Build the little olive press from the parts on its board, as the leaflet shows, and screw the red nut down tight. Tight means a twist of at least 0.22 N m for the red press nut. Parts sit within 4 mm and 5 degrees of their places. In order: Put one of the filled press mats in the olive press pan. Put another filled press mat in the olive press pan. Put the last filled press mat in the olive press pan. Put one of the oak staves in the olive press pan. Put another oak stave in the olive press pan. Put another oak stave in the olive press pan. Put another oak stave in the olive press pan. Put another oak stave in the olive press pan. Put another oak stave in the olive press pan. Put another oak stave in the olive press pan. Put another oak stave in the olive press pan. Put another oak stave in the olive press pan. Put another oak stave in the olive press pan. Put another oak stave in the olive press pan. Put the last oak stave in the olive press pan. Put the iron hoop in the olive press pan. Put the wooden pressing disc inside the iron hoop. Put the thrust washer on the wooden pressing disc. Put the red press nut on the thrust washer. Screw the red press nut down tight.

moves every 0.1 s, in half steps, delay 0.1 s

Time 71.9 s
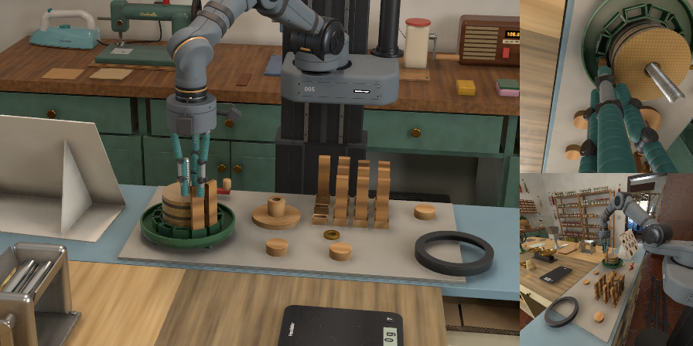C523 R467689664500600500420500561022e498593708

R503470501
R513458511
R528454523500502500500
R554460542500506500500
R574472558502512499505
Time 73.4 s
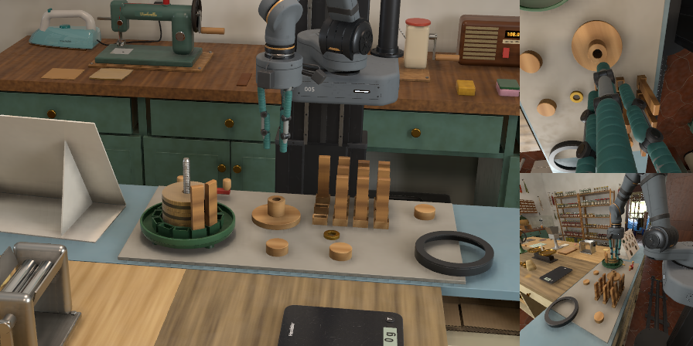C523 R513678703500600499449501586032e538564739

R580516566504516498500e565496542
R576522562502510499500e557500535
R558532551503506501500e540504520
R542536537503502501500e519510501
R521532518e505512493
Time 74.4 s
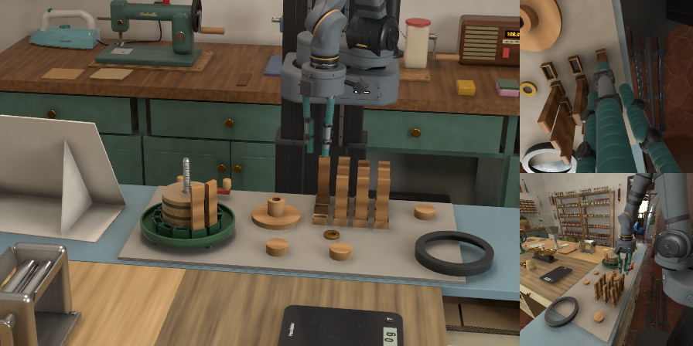C523 R537688723500600500461500592032e554565748

R500502500
R502514499
R501528497499500498477e493520486
R501532497
R501526502
R500516500
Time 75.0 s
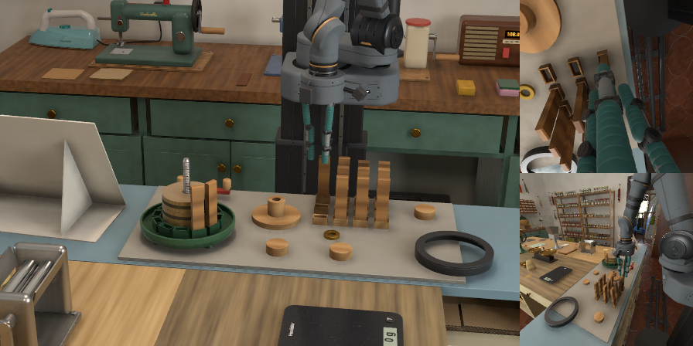C523 R537693722501600500461500592026e552568745

hold
hold
hold
hold
R500500500
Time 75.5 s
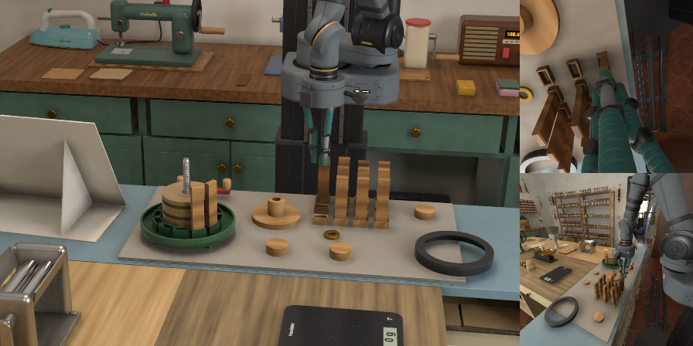C523 R537695722501600500460501592015e551569744

R500488500e512496514
R498470496e521492527
R491454487e520486525
R481446472e513488516
R462448450e495494496
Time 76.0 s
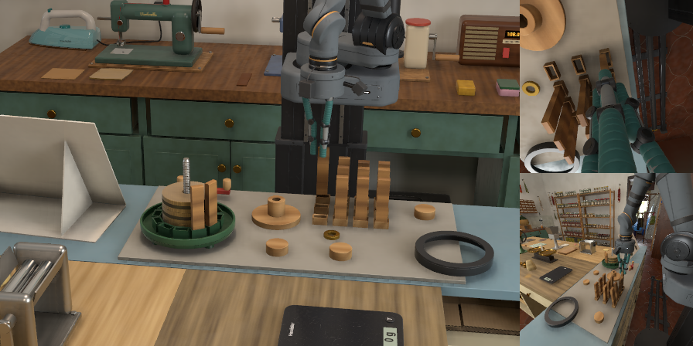C523 R536687720500600499460501592015e554567749

R447456433e476502472
R436468425e460508455
R431476421500500500500
R429482422
R429486422
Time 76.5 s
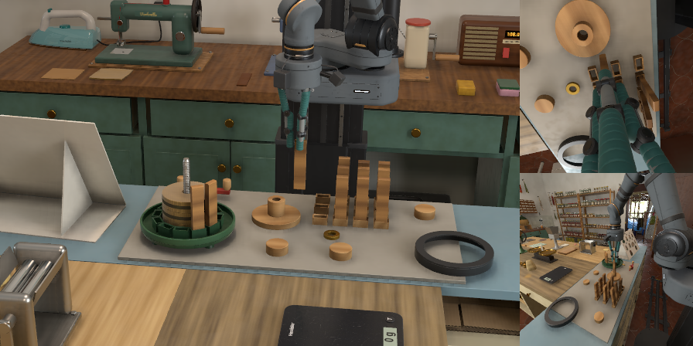C523 R520677702500600501461499592015e548568741

R430490424
R428492425
R428494423
R427496426
R427498426
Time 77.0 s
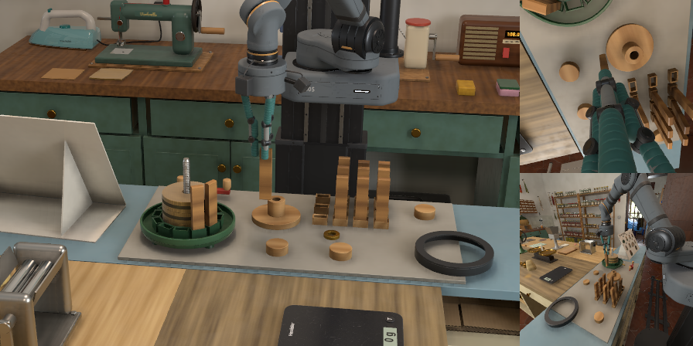C523 R501675681501600501461499592015e532576725

R425498427
R424498429
R420498434
R415500441
R409504453
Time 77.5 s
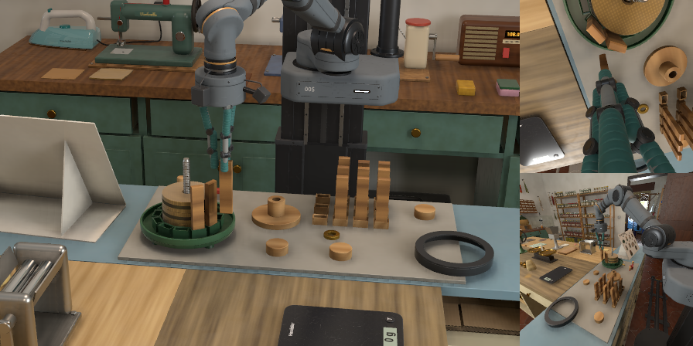C523 R480674661500600501461499592015e513588710

R407512482
R413520510
R437526531
R466530538
R488526524
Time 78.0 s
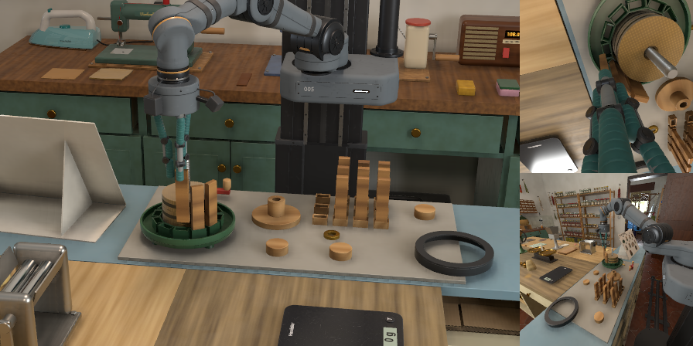C523 R458679662501600500461500592015e494599706

R497520511
R499512503
hold
R500500500
hold
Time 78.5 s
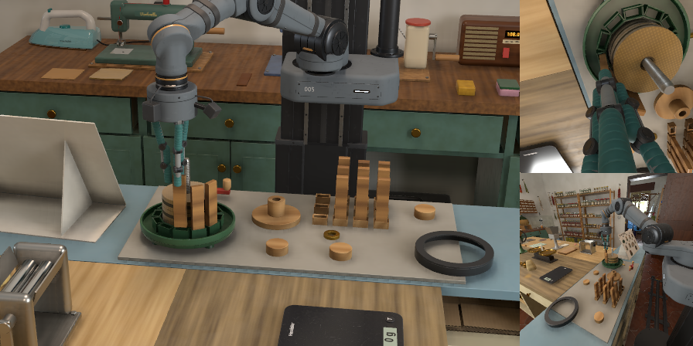C523 R458682664500600500461500592015e494599708

hold
R502502499500502500500
R502504499
R502508499
R500510500e504512498
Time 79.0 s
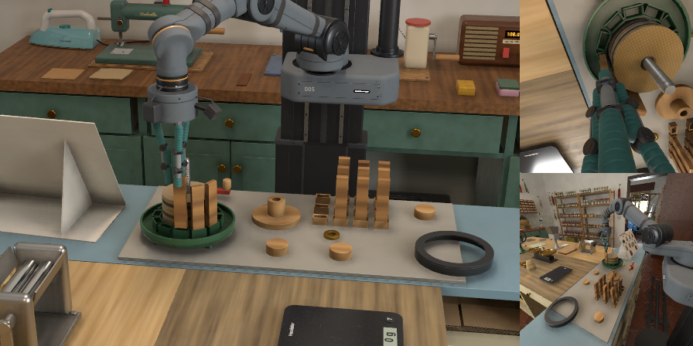C523 R458683664500600500461500592015e494599708

R500512500
R500512500
R500510500
R500510500
R500510500
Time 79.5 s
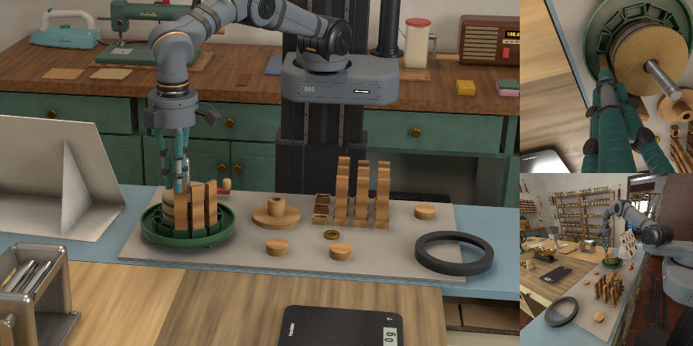C523 R458686664500600500461500592015e495602707

R500510500
R500512500
R501512502
hold
hold
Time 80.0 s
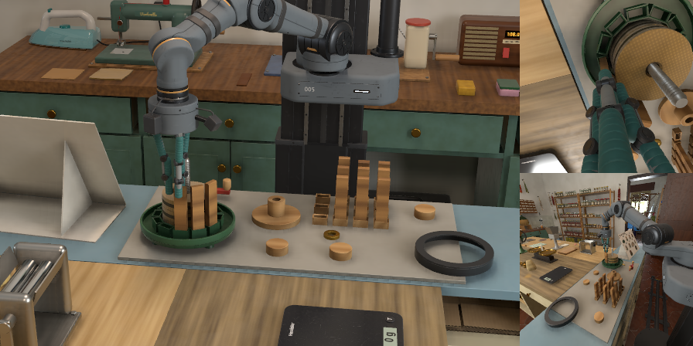C523 R458689664500600500461500592015e495603707

hold
R500500500500500500515
R500500500500500500512
R500498500
R499496498
R499484498
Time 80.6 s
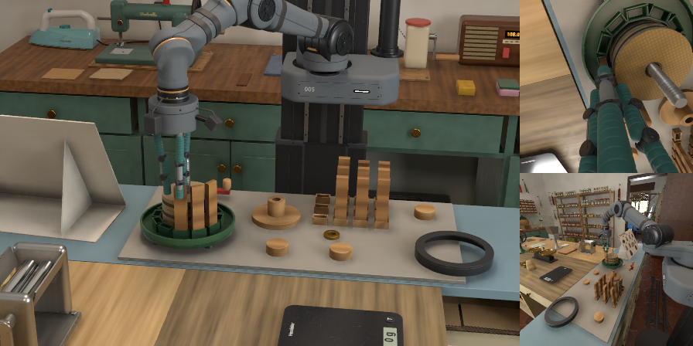C523 R458689664500600500461500592024e495603707

R503470501
R517456507
R536454513
R565462520
R589474527502500499505
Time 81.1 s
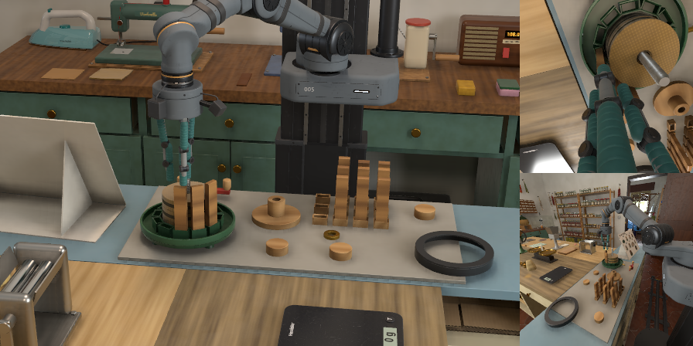C523 R462680665500600499461501592027e499596709

R604484533
R603492536503500501500
R602498534
R602502534
R604502533
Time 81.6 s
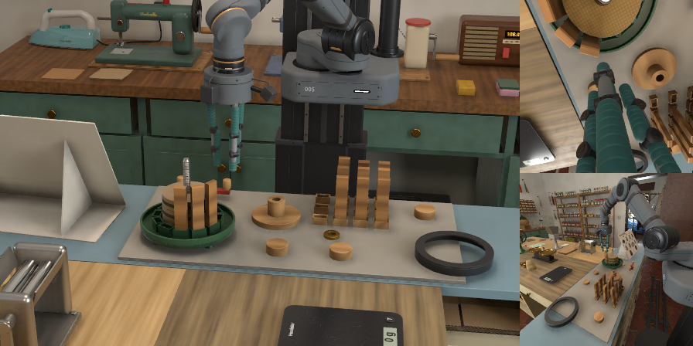C523 R488676674499600499461501592032e521583718

R602502534
R602504534502498499500
R602506534
R602508534
R601510533
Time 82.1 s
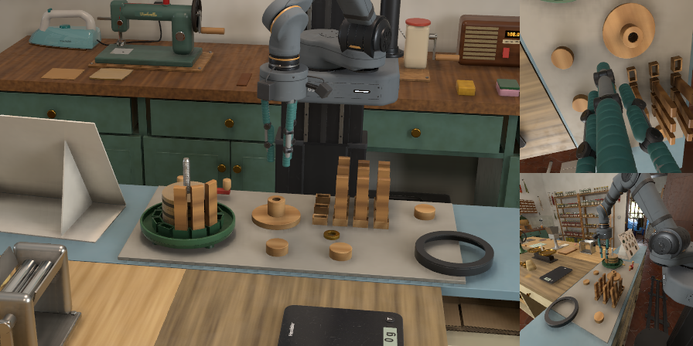C523 R513678682499600499461500592032e541575727

R601516533
R594522532
R574530524
R551538516
R527534508
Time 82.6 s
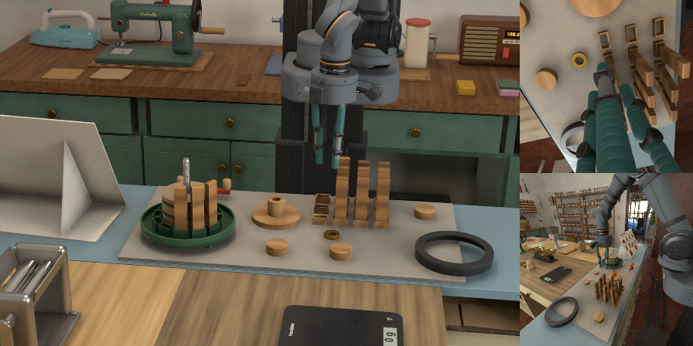C523 R541683692499600500461500592032e556572734

R509524504
R501512502e502512499
Re502506504
hold
hold
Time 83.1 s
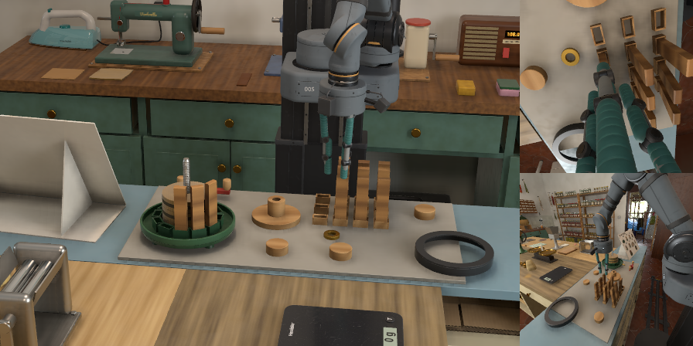C523 R545689693500600500461500592032e558575733

hold
hold
R498514501
R498526501500500500477
R498530501
